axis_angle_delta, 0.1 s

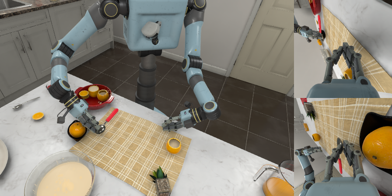R 478 -377 813, 48 55 -68, -36 -58 -73, 2. L 525 -72 804, -25 -80 -54, 23 49 -84, 0. Camera 1028 -346 1454, -72 25 -65, 27 96 7

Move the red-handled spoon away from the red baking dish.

right position: 0.0 0.0 0.0; rotation: 0.89 0.14 0.43 0.1; gripper: 0.0
left position: -0.1 -1.6 -1.9; rotation: 0.10 0.99 0.04 3.4
